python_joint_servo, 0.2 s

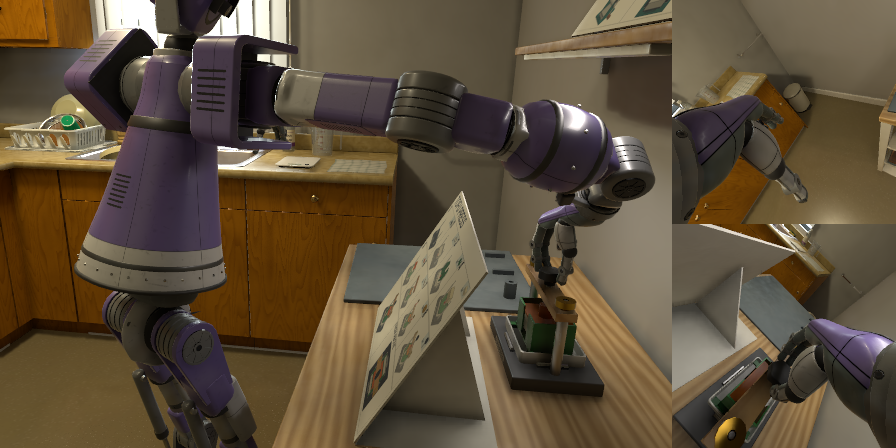R joints 93 93 -104 51 143 -78 -102, 267 -631 1028, 2 1 -100, 66 75 2, 39, tips 15 20 124, 24 73 125, 6 73 125, -10 40 66. L joints 51 44 -23 121 43 -101 38, 463 227 1122, 0 0 -100, -100 0 0, 96, tips 15 12 123, 21 -106 124, 4 -106 125, -13 -107 122. Torso joints 529. Base. Camera -619 -858 1356, 75 59 -29, 62 -79 2
right.servo_j([1.628, 1.628, -1.822, 0.894, 2.492, -1.370, -1.784])
right.gripper.move(0.039)
right.move_thumb(0.015, 0.020, 0.124)
right.move_index(0.024, 0.073, 0.125)
right.move_middle(0.006, 0.073, 0.125)
right.move_ring(-0.010, 0.040, 0.066)
left.servo_j([0.892, 0.768, -0.404, 2.107, 0.742, -1.760, 0.656])
left.gripper.move(0.096)
left.move_thumb(0.015, 0.012, 0.123)
left.move_index(0.021, -0.106, 0.124)
left.move_middle(0.004, -0.106, 0.125)
left.move_ring(-0.013, -0.107, 0.122)
torso.move(0.529)
base.move(0.000, 0.000, 0.000)

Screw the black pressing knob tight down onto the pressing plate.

right.servo_j([1.614, 1.587, -1.827, 0.829, 2.501, -1.432, -1.861])
right.move_index(0.024, 0.072, 0.125)
right.move_ring(-0.010, 0.041, 0.066)
left.servo_j([0.891, 0.769, -0.403, 2.110, 0.743, -1.761, 0.658])
